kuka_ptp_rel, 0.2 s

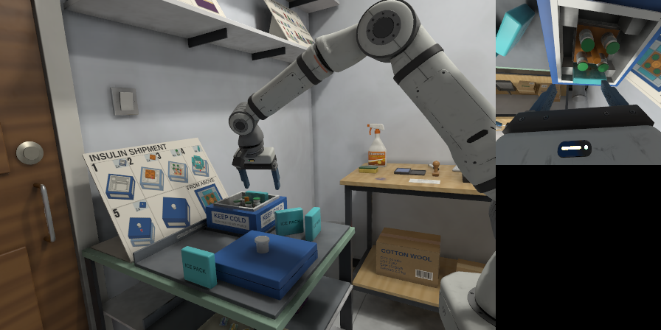R joints 16 28 90 -30 59 92, 601 -249 124, -2 -44 -90, 100 -5 0, 87. Torso joints 401. Camera 331 578 333, 35 -92 -17, -94 -34 -7

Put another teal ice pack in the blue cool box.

PTP_REL {A1 -0.80, A2 -5.01, A3 7.84, A4 -0.96, A5 -5.77, A6 -4.89}
GRIP(89.8)
